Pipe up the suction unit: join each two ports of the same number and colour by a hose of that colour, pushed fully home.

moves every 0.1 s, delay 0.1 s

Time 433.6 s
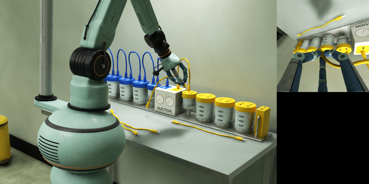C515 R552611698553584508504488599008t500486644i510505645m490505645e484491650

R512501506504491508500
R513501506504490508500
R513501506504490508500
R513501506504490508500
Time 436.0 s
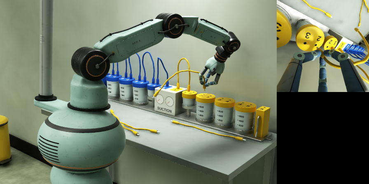C515 R583617719464586536440449561008t500486644i510505645m490505645e531541656

hold
hold
hold
hold
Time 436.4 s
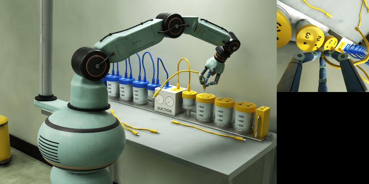C515 R583617719464586536440449561008t500486644i510505645m490505645e531541656

hold
hold
hold
hold
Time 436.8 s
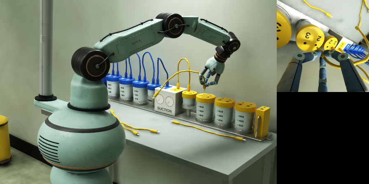C515 R583617719464586536440449561008t500486644i510505645m490505645e531541656

R500502499499500500500
R500504499498500499500
R499506499497500499500
R499506499497500500500
